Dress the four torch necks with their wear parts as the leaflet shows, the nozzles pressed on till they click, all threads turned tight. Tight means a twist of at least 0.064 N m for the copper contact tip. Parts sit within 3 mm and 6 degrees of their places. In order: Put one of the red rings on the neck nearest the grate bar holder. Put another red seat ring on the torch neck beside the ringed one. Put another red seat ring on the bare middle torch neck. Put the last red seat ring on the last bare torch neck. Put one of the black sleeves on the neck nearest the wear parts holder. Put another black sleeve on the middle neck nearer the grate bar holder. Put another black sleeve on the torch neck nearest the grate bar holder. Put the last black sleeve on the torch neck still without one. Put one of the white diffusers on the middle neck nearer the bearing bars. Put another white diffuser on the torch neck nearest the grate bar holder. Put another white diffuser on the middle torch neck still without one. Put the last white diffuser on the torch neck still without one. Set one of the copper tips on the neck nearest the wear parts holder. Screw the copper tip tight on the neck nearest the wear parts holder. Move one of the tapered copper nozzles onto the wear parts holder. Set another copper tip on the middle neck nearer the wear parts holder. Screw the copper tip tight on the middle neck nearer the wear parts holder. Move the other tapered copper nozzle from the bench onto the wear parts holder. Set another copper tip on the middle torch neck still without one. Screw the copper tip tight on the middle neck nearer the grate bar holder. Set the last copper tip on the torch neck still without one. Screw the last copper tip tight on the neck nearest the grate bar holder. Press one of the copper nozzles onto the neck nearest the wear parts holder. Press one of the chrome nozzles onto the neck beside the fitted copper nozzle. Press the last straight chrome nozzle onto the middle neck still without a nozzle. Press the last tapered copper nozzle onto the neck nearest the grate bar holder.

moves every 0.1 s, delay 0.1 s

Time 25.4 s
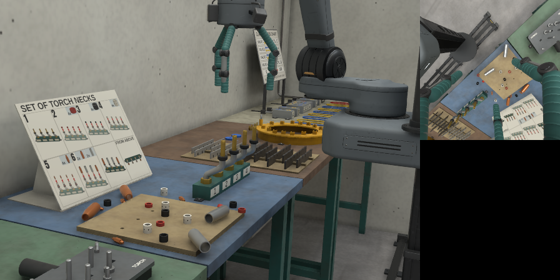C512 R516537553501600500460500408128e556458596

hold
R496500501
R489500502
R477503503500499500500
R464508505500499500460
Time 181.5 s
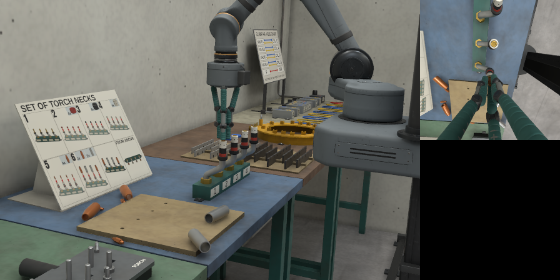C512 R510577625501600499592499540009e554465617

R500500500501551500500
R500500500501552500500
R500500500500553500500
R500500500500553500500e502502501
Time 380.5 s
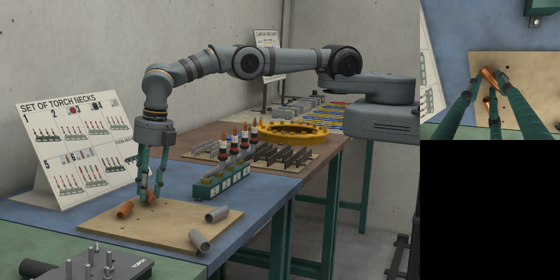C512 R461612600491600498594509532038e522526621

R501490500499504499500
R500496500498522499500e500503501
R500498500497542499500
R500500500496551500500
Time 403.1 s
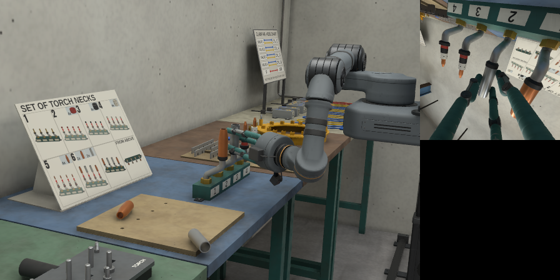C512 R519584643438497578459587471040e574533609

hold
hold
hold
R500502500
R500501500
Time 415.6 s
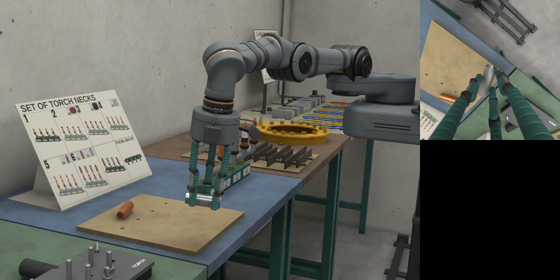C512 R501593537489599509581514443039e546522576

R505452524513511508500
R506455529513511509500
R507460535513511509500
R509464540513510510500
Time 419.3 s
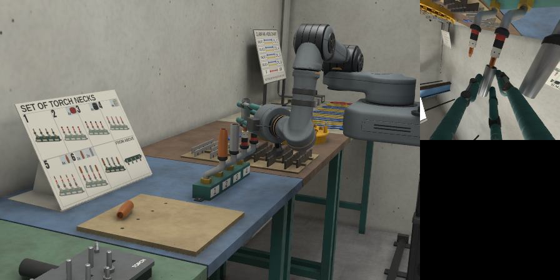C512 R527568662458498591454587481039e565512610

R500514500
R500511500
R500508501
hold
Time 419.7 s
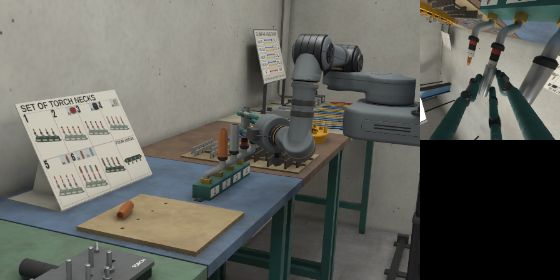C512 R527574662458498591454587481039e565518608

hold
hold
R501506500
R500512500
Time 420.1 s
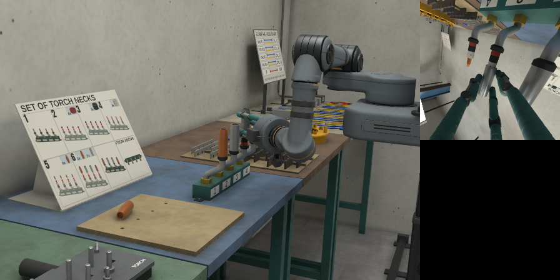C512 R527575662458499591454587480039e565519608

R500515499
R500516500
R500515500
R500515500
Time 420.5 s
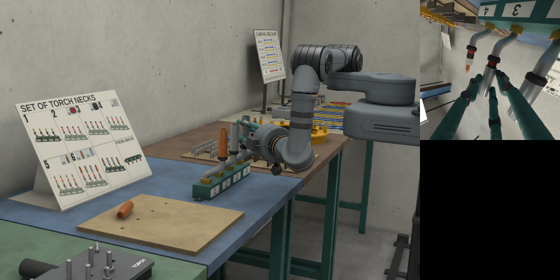C512 R527581662458497591454587481039e564525607

R500513499
R500511499
R500508499
hold
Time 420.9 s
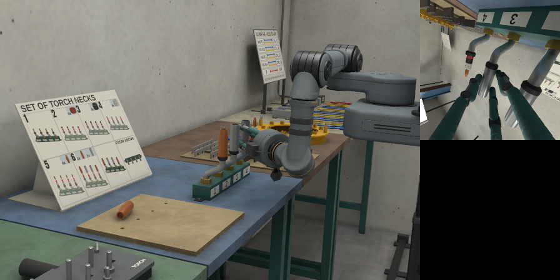C512 R527584662458496591454587482040e564529606

hold
hold
R500503499
R500501499
R500499499
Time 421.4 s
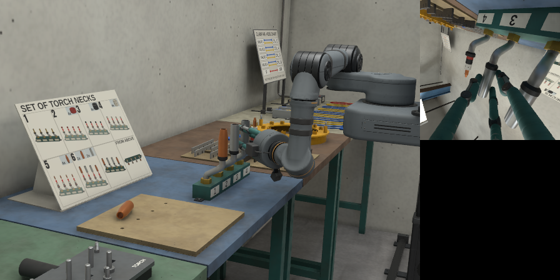C512 R527585662458497591454587481039e564529606

R500498499
R500497499
hold
hold
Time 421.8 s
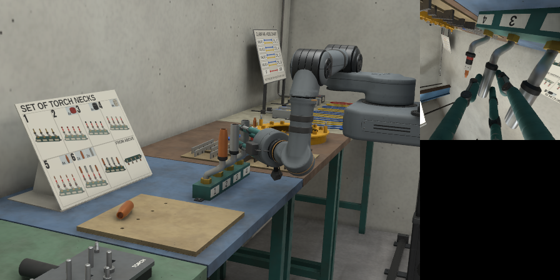C512 R527585662458499591455587480039e564528607

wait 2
R500500499
R500503499
R500505499
R500507499
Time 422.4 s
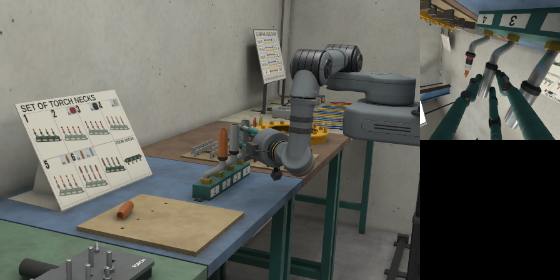C512 R527585662458498591454587481039e564528606

R500507499
hold
hold
R500504499
R500502499
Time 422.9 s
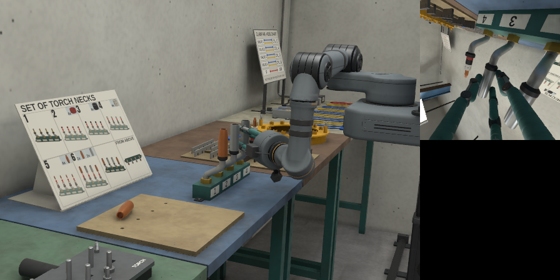C512 R527585662458497591454587482039e564530606

R500500499
R500499499499501500515
R500498499
hold
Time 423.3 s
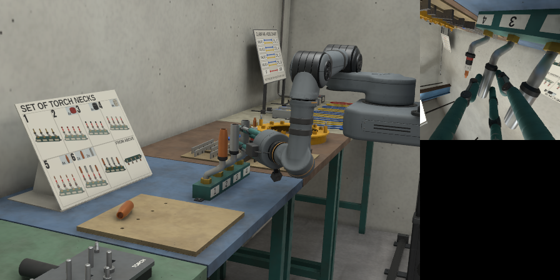C512 R527585662458498591454587481041e564529606

hold
hold
hold
hold
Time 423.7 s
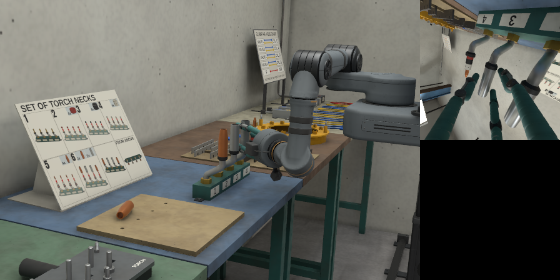C512 R527585662458498591454587481055e564528606

hold
R502498496
R505494490
R508489483
R510484480
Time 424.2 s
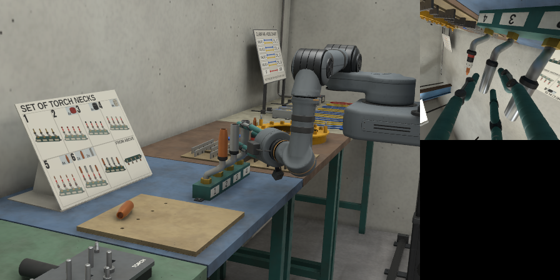C512 R529583659458498591454587481055e565527605

R507476486
R503468494500500500503
R501462499
R501460500e505465511
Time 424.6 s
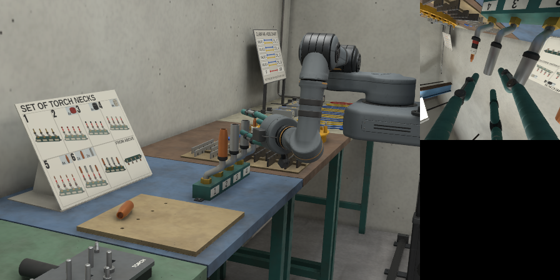C512 R531571654458499591454587480057e568517602

R500465500
R500472501
R500481500
R499488500
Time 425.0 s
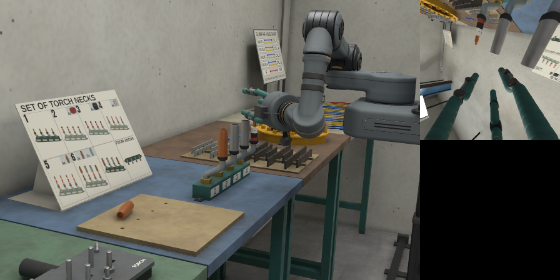C512 R531557654458499591454587480058e570503607

R500494500
hold
hold
hold
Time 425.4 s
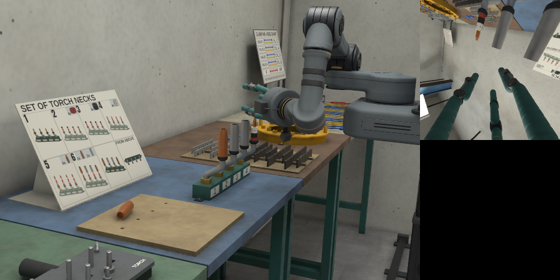C512 R531555654458498591454587480058e570501607

B499501500
B499510500
B500525500
B500539500
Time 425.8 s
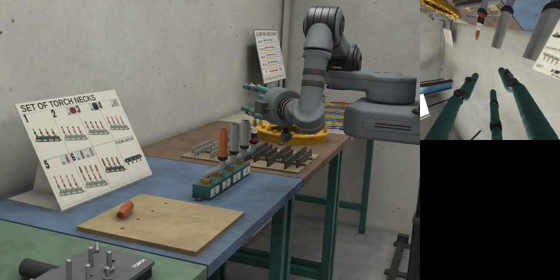C512 R531554652458498591454586480058e570501605

B500546500
B500544500
B499534500
B499517500
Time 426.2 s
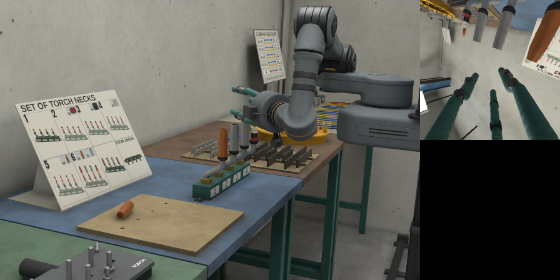C512 R522555633458498591454587481058e562501589

hold
hold
R500500503
hold
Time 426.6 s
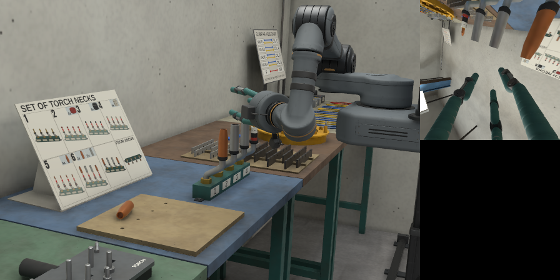C512 R522555632459498591454587481058e561501585

hold
hold
hold
hold
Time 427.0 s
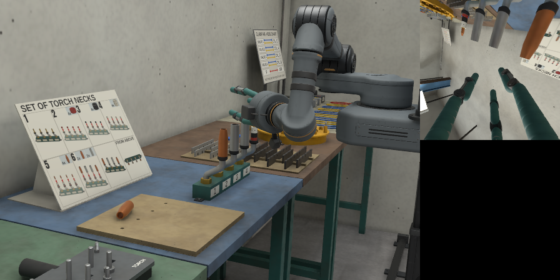C512 R522555632458498591454587481058e561501585

hold
R497500498500500497500
R494500496499500494500
R490501492499499490500
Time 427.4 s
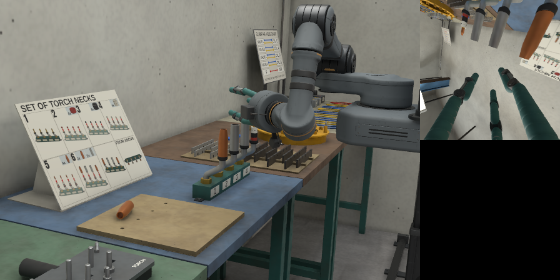C512 R521555631458500591457588480058e560501585

R486501489499498486500
R484501487499498483500
R483501486498498482500
R482501487498497482500
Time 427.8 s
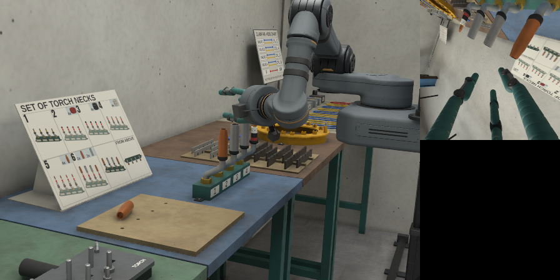C512 R515555626458512590478595477058e558496586

R482501487498496482500
R483502486499495483500
R483502486499495483500
R482502486498494483500
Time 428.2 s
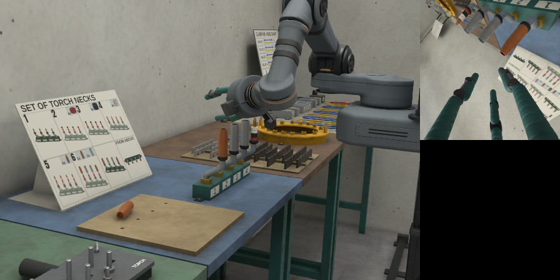C512 R507556620458526587505596474058e555490588

R482502486498494483500
R483503486498493483500
R482505486498493484500
R483506487498492484500
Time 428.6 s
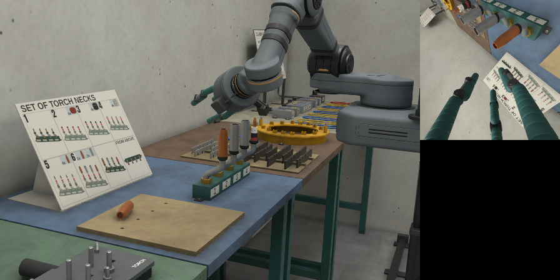C512 R499557614459540582533590472058e552486589

R483506487498491484500
R484506487498491484500
R484507487498491484500
R483508486497490485500
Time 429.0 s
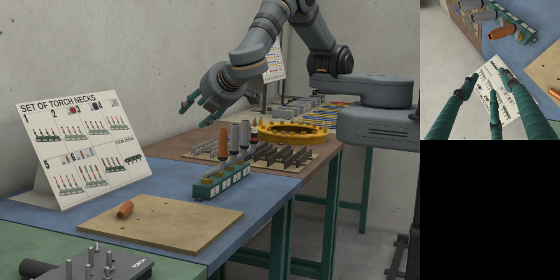C512 R491560609461553575557578475058e548484591

R483509487497490485500
R484510487497490485500
R485511487497489486500
R485512487497488487500
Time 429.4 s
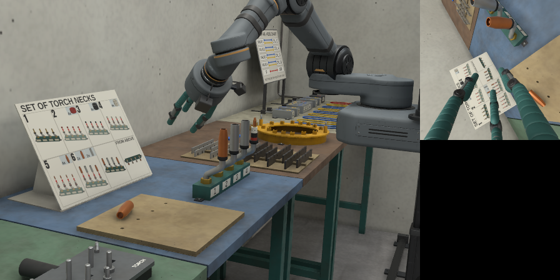C512 R484564603464565567577561482058e544484591

R486512488497488487500
R486513489496488487500
R486514489496487487500
R486515489496487487500
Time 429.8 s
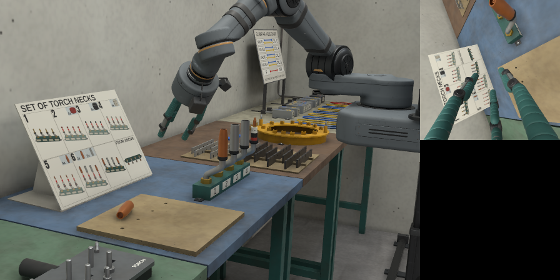C512 R477570598467576557590543494058e539485592

R487515488496486488500
R487515489496486489500
R488516490495486489500
R488516490495486489500
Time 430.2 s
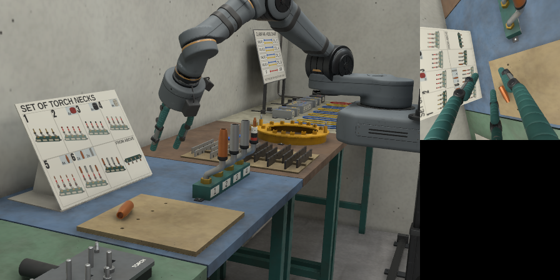C512 R472577593472584545596526511058e534488593

R488517490495485490500
R489517490495485491500
R490517490495485491500
R489517490495484491500
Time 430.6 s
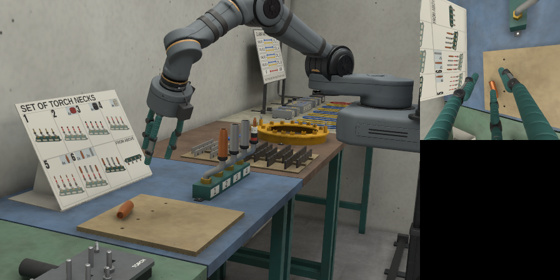C512 R467584589477591533594513531058e529492595

R488518490494484492500
R489518491494484492500
R489517490494484493500
R489517490493484494500
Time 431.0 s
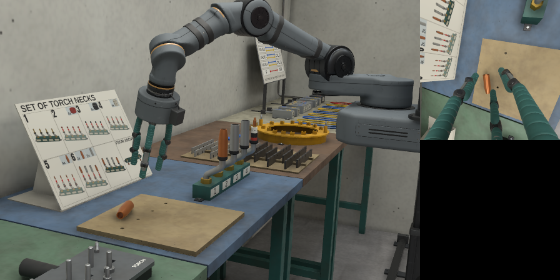C512 R462592585483596520585504552058e523498596

R489517490493484494500
R489516491493484494500
R489516491493485495500
R491514492494486497500
